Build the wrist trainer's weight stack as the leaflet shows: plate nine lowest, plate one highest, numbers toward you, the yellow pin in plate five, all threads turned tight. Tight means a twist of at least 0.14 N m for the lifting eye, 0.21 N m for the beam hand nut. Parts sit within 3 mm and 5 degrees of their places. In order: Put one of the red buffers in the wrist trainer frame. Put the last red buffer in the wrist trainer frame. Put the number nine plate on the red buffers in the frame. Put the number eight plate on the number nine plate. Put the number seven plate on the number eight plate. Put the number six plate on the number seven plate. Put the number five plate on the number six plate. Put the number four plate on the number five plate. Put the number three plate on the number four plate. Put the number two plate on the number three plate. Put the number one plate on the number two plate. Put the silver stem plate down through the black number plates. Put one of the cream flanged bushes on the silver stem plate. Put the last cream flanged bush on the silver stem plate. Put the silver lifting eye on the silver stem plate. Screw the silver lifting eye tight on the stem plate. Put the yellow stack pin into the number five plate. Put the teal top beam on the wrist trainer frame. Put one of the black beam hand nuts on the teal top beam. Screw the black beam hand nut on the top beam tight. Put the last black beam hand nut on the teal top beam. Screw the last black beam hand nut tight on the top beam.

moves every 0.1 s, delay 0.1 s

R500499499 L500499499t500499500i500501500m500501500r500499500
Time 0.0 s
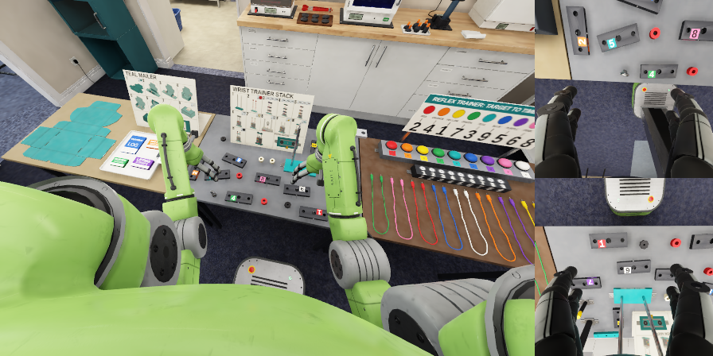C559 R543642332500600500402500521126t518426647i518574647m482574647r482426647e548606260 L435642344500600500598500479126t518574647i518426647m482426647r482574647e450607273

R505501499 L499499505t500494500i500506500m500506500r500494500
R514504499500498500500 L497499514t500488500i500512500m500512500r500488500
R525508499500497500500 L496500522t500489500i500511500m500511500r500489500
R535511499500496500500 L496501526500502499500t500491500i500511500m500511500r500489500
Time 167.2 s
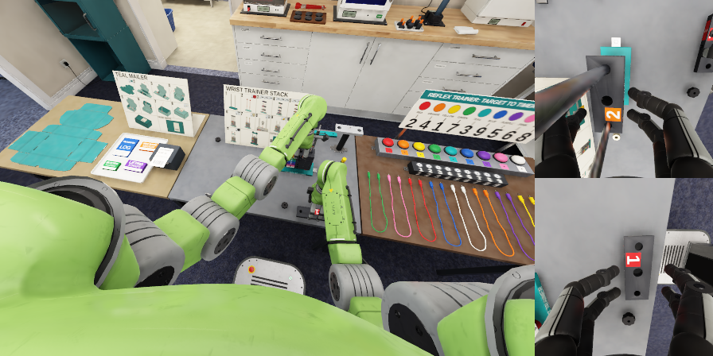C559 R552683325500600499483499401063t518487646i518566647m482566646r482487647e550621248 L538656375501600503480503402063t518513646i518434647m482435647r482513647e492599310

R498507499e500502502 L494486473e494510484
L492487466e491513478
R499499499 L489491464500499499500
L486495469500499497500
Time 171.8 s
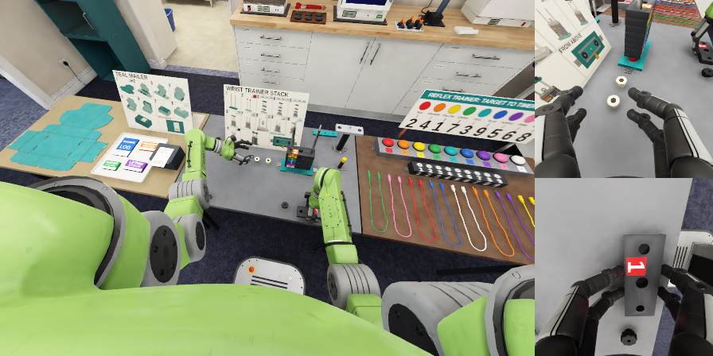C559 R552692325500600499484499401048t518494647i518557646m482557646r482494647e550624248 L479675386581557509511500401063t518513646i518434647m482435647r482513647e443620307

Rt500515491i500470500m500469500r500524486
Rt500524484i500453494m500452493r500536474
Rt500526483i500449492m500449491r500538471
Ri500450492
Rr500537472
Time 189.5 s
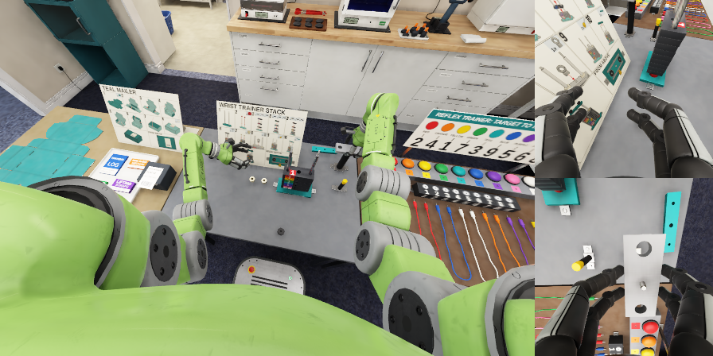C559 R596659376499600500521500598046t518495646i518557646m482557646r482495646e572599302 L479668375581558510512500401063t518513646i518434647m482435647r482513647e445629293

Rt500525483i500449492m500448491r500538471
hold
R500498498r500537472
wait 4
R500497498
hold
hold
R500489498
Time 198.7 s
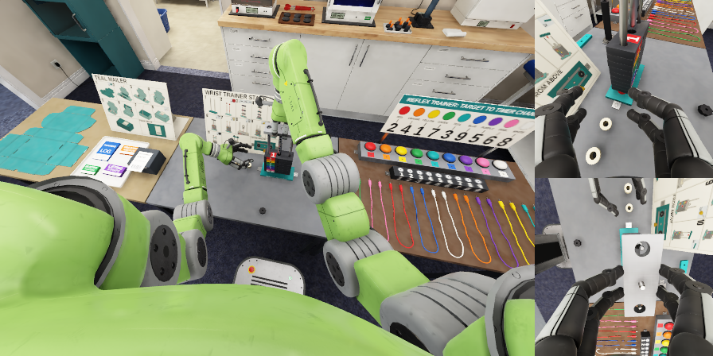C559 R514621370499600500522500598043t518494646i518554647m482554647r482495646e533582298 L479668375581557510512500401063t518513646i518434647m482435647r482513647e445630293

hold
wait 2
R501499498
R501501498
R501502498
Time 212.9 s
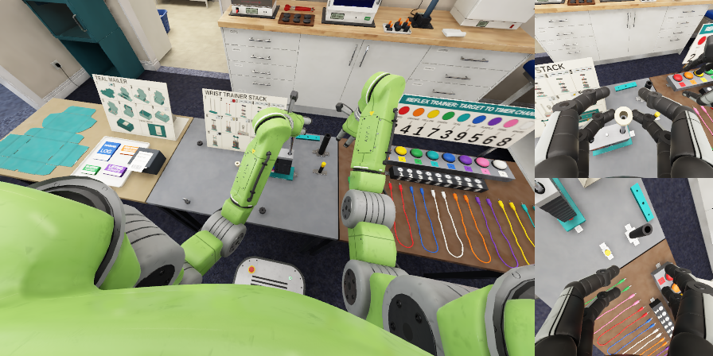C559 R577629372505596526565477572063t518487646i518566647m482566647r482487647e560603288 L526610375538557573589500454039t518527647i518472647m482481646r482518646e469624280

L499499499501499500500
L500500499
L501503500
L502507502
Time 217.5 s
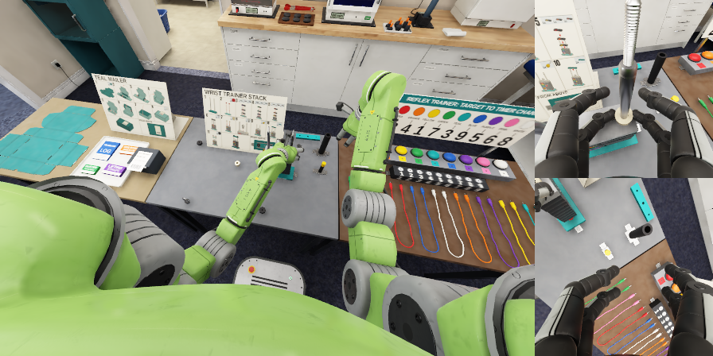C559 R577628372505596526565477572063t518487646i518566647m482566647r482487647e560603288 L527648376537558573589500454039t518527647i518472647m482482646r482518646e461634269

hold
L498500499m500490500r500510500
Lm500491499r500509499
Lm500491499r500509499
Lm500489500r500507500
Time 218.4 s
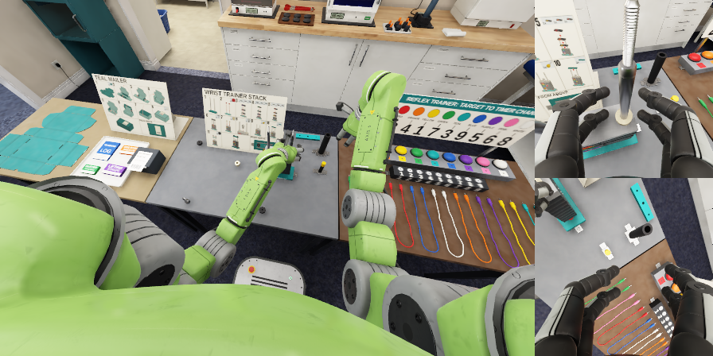C559 R577628372505596526565477572063t518487646i518566647m482566647r482487647e560603288 L526648376537558573589500454039t518527647i518472647m482469646r482528646e461634269

Lm500503502
Lm500508501
Lm500511500
Lm500512498
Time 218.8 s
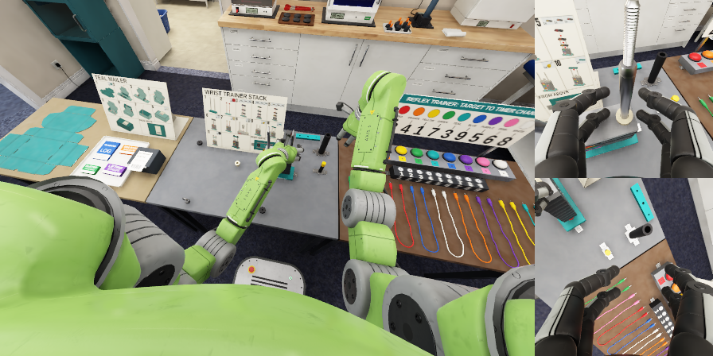C559 R577628372505596526565477572063t518487646i518566647m482566647r482487647e560603288 L526648376537558573589500454039t518527647i518472647m482473648r482527646e462634269

L499499498m500509497
L496495491m500500497
L492488483m500494499
L487483473m500492501
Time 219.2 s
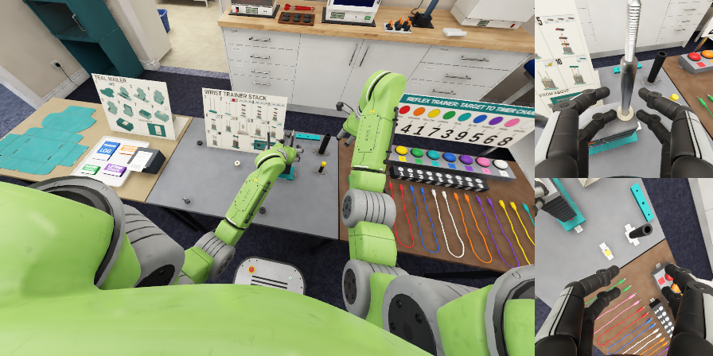C559 R577628372505596526565477572063t518487646i518566647m482566647r482487647e560603288 L525646372537558573589500454039t518527647i518472647m482480645r482527646e460634266

L484480468m500493502
L483481468r500501500
L484485473499500501500m500497501
L483491483496502502500
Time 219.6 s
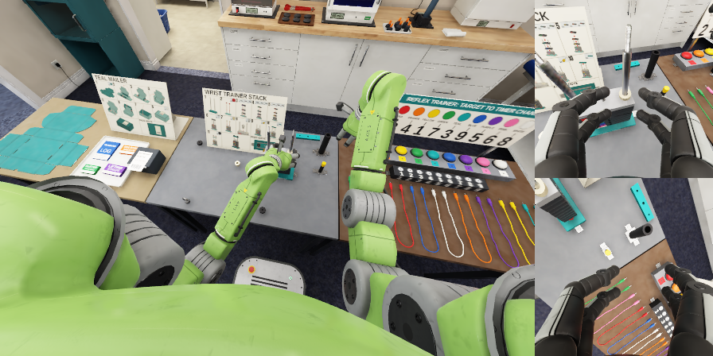C559 R578628372505596526565477572063t518487646i518566647m482566647r482487647e560603288 L518639361537558572589500454039t518527647i518472647m482473647r482528646e454633258

L480498493494505502500
L473507503492508503500
L466513510491511503500
L455520514492514502500
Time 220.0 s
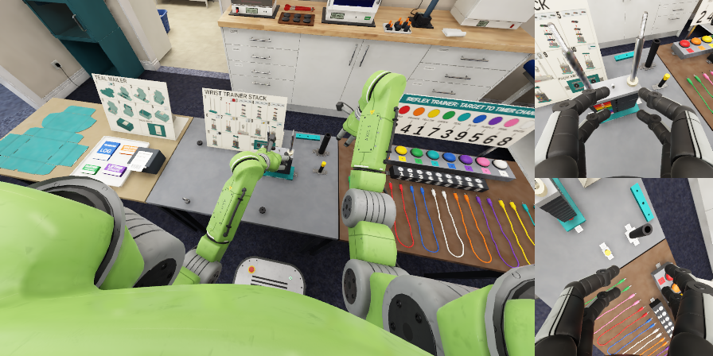C559 R577628372505596526565477572063t518487646i518566647m482566647r482487647e560603288 L508641361542567562584498445039t518527647i518472647m482472647r482528646e453632258

L446525516495517500500
L444530520498518499500
L445532525502518498500
L449535530504518497500
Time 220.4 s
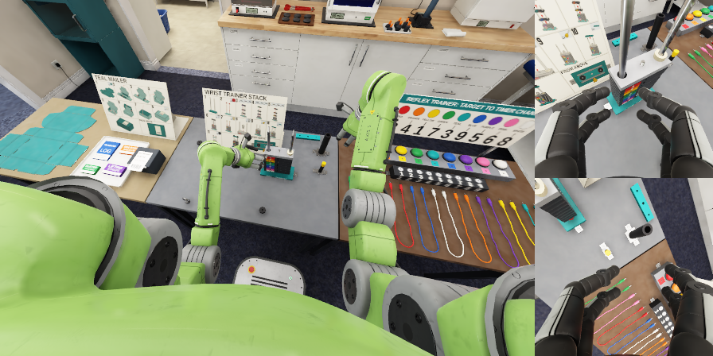C559 R578628372505596526565477572063t518487646i518566647m482566647r482487647e560603288 L486653369556568547567495426039t518527647i518472647m482472647r482528646e453632266

L452537532505517496500
L456538533506516496500
L460538531506514496500
L469536525506510497500
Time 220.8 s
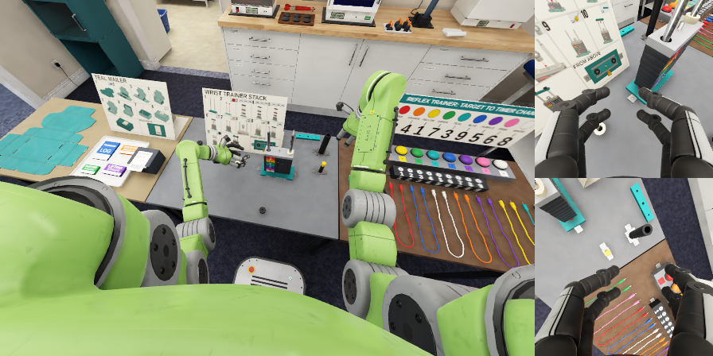C559 R578628372505596526565477572063t518487646i518566647m482566647r482487647e560603288 L470667381570561537550497413039t518527647i518472647m482472647r482528646e448632280

L478533517505507498500
L488528509503504500500
L496521503
L500512500500500501500
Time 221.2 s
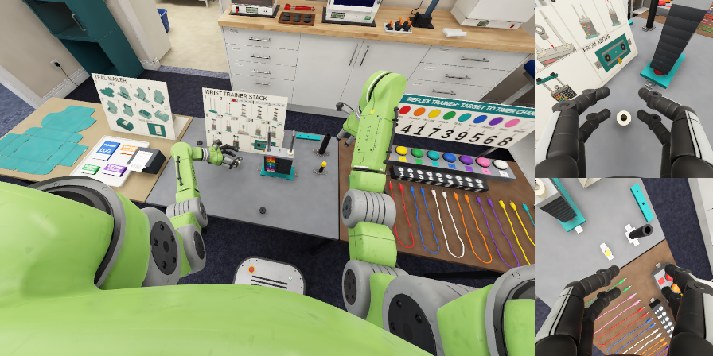C559 R578628371505596526565477572063t518487646i518566647m482566647r482487647e561603287 L462680388575557533541500409039t518527647i518472647m482472647r482528646e440629294

L501504499
hold
hold
L501499499
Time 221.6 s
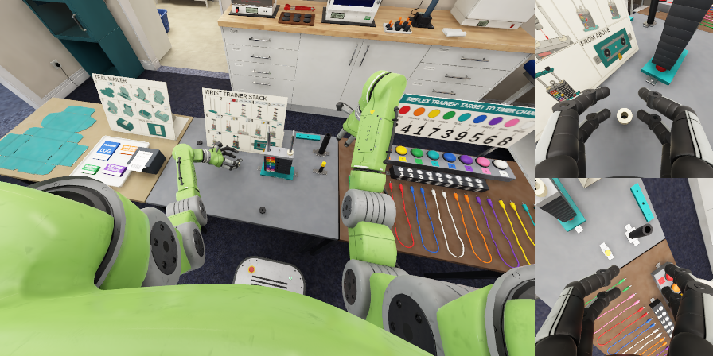C559 R578628372505596526565477572063t518487646i518566647m482566647r482487647e561603288 L462682388575557534541500409039t518527647i518472647m482472647r482528646e440629296

hold
hold
L502499499
hold
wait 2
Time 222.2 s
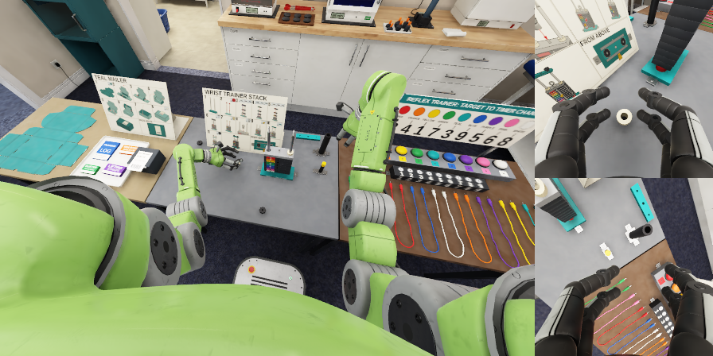C559 R578628372505596526565477572063t518487646i518566647m482566647r482487647e561603288 L462682388575557534541500409039t518527647i518472647m482472647r482528646e440629295

L501505499
L502510498
L503511498
L502509499
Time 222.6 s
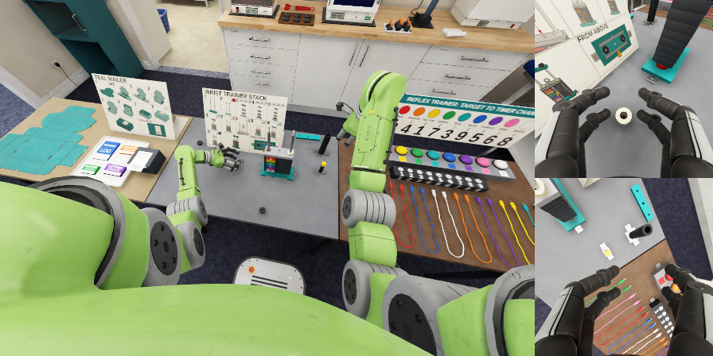C559 R578628372505596526565477572063t518487646i518566647m482566647r482487647e561603288 L463685388575557533541500409039t518527647i518472647m482472647r482528646e440629296

L502507499
L502506499
L501502499
hold
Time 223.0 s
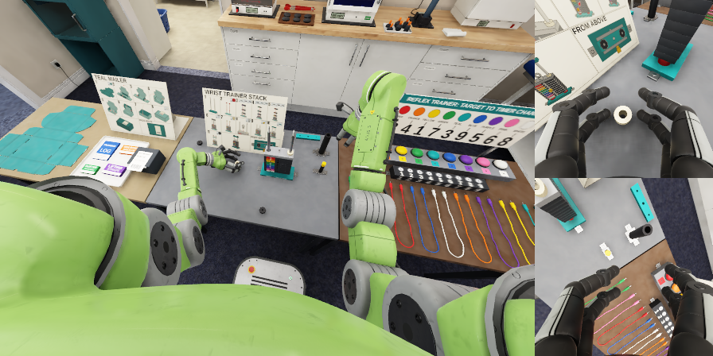C559 R578628372505596526565477572063t518487646i518566647m482566647r482487647e561603288 L464688388575557533541500409039t518527647i518472647m482472647r482528646e440629297

hold
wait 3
L500498499
hold
hold
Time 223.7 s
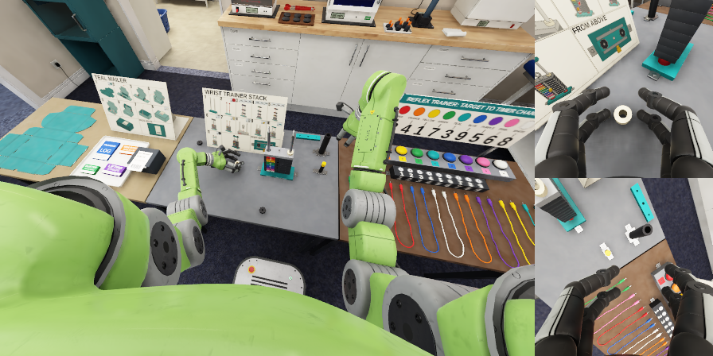C559 R578628372505596526565477572063t518487646i518566647m482566647r482487647e561603288 L463688388575557534541500409039t518527647i518472647m482472647r482528646e440629296

L500499499
Lm500510500r500490500
Lm500514497r500487498
Lm500514497r500487498
Lm500514496r500487497
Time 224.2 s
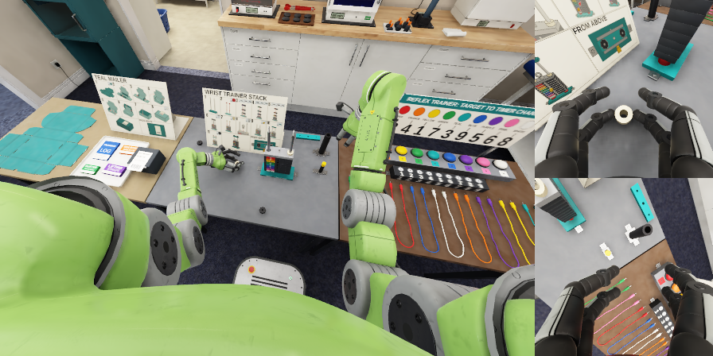C559 R578628372505596526565477572063t518487646i518566647m482566647r482487647e561603288 L463688388575557534541500409039t518527647i518472647m482481646r482520646e440629297

Lm500515495r500485495
Lm500515494
hold
hold
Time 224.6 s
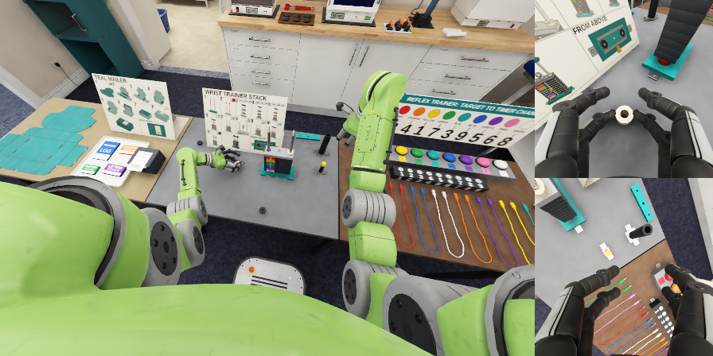C559 R578628372505596526565477572063t518487646i518566647m482566647r482487647e561603288 L463688388575557534541500409039t518527647i518472647m482483645r482520646e440629297

Lm500513495
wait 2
L500491499
L500482499
L501472499
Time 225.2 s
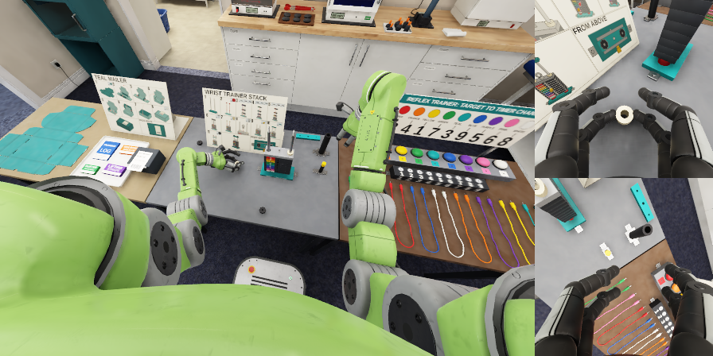C559 R578628372505596526565477572063t518487646i518566647m482566647r482487647e561603288 L463687388575557534541500409039t518527647i518472647m482483645r482520646e440629296

L503465498500499501500
L508454497499496501500
L514447495498493501500
L519442493498490502500
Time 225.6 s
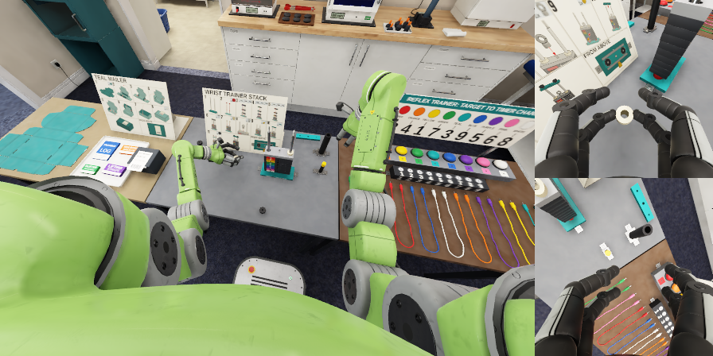C559 R578628371505596526565477572063t518487646i518566647m482566647r482487647e561603288 L464673387573558536544500410039t518527647i518472647m482483645r482520646e442629292

L523439492498488502500
L525438491499486501500
L525438491499486501500
L526439491499486500500
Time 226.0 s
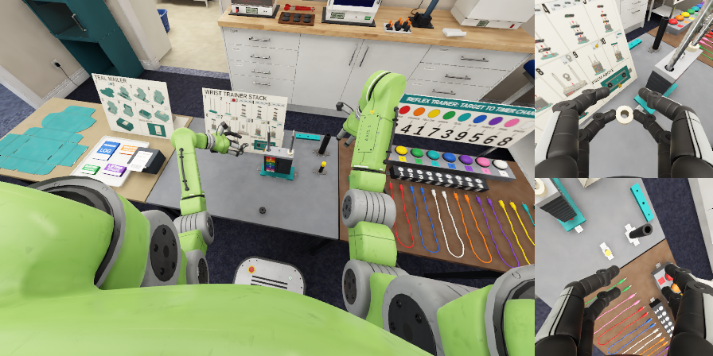C559 R577628372505596526565477572063t518487646i518566647m482566647r482487647e560603288 L472649385564562546559500419039t518527647i518472647m482483645r482520646e448628283

L527439492500485500500
L529441492501485499500
L530443492501485499500
L533449493502485499500
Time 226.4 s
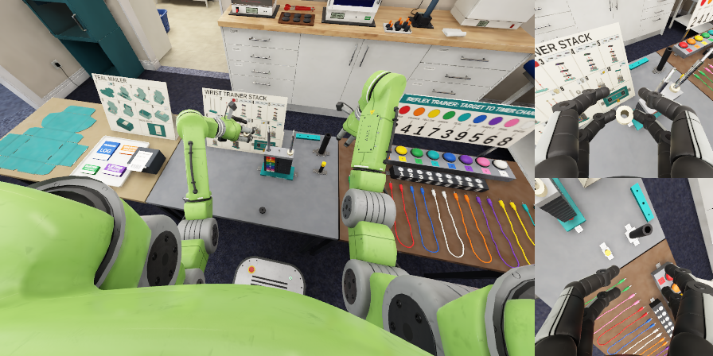C559 R578628372505596526565477572063t518487646i518566647m482566647r482487647e560603288 L485621382551562560576500435039t518527647i518472647m482483645r482520646e454623279

L534457494503486498500
L532470496503489498500
L527481498502492498500
L520494499502494499500
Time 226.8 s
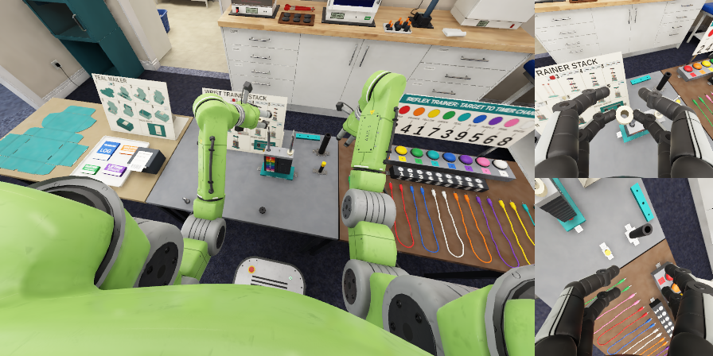C559 R577628372505596526565477572063t518487646i518566647m482566647r482487647e560603288 L496606380541559570586500449039t518527647i518472647m482483645r482520646e458620279

L513504500502496499500
L506511499
L501513499
L499509499
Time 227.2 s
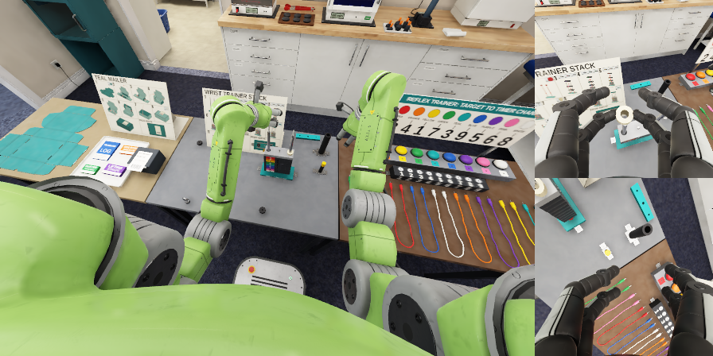C559 R577628372505596526565477572063t518487646i518566647m482566647r482487647e560603288 L502607380537557573589500455039t518527647i518472647m482483645r482520646e460621278

hold
L500500499
hold
hold
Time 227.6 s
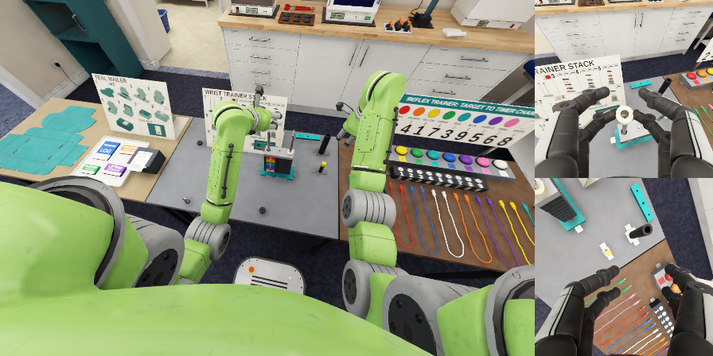C559 R577628372505596526565477572063t518487646i518566647m482566647r482487647e560603288 L502609381537557573589500455039t518527647i518472647m482483645r482520646e460622277

L502503499
L503508499499500499500
L503513499
L501515499
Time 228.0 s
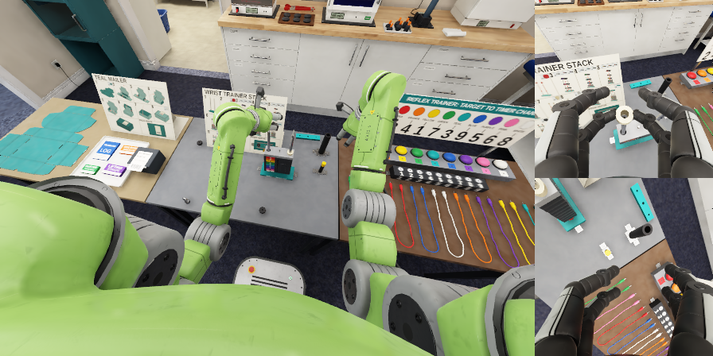C559 R577628372505596526565477572063t518487646i518566647m482566647r482487647e560603288 L503611381537557573589500455039t518527647i518472647m482483645r482520646e460622277

L500513499
L499510499
hold
L500501498
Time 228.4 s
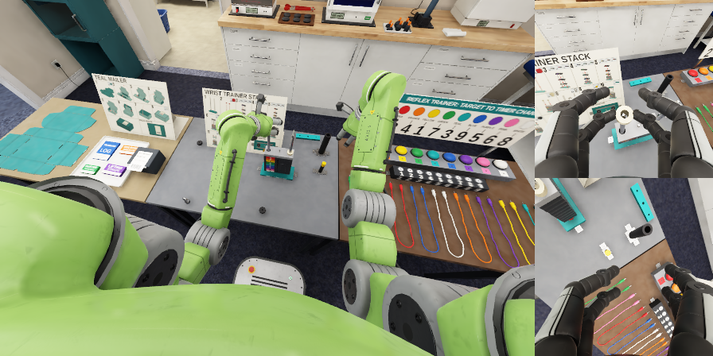C559 R577628372505596526565477572063t518487646i518566647m482566647r482487647e560603288 L503617381538557573589499455039t518527647i518472647m482483645r482520646e459624274

hold
hold
L499504499500500499500
L498509499
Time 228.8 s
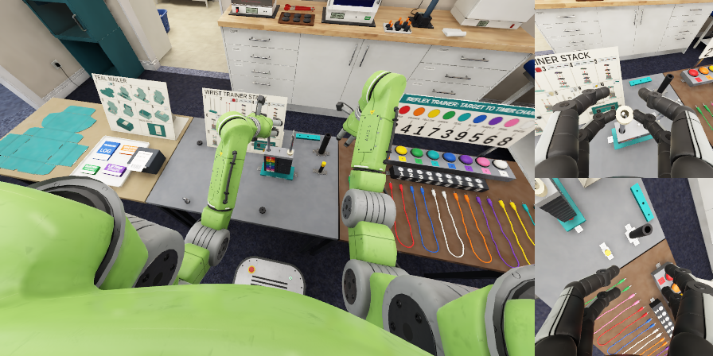C559 R577628372505596526565477572063t518487646i518566647m482566647r482487647e560603288 L503617381538557573589499455039t518527647i518472647m482483645r482520646e459624274

L498515499
L499520499
L499531499
L499539499
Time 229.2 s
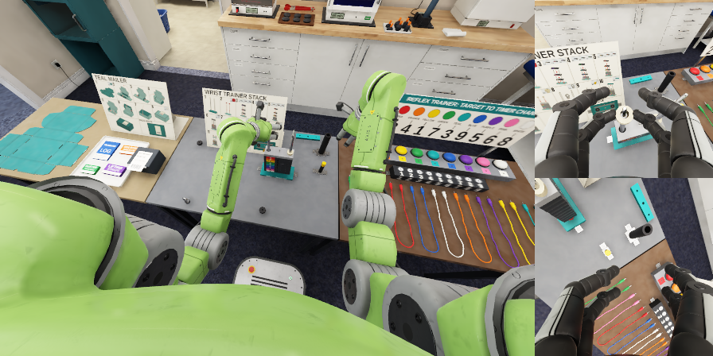C559 R577628372505596526565477572063t518487646i518566647m482566647r482487647e560603288 L503623381538557573589498455039t518527647i518472647m482483645r482520646e458626272

L500539498
L500533498
L500525498
L499518499
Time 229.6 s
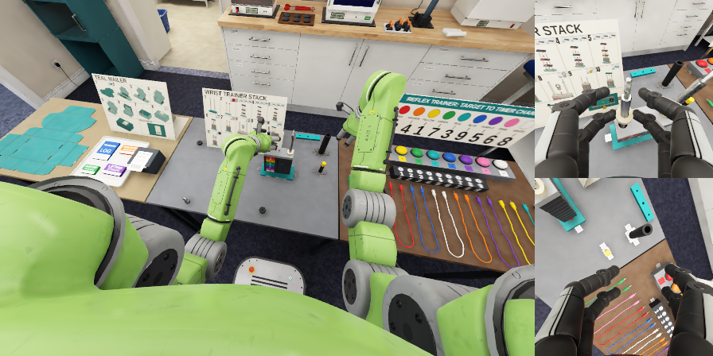C559 R577628372505596526565477572063t518487646i518566647m482566647r482487647e560603288 L503638381538557573589498455039t518527647i518472647m482483645r482520646e456630267

L499512499
L500509498
hold
hold
